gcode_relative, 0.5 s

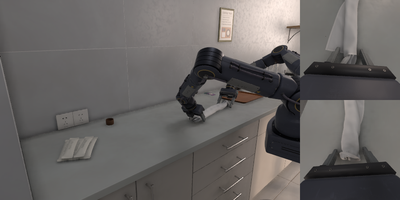R 532 -220 16, -4 67 -74, 100 6 0, 78. L 522 117 17, 4 -66 -75, -100 -5 0, 62. Base. Camera -66 1044 430, 70 -66 -27, -69 -72 -3

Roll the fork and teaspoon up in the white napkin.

T1 G91 G1 X-0.3 Y-0.2 Z0.5 A0.0 B0.0 C0.0 S37.9
T2 G91 G1 X-0.5 Y-0.3 Z-0.5 A0.0 B0.0 C0.0 S13.3
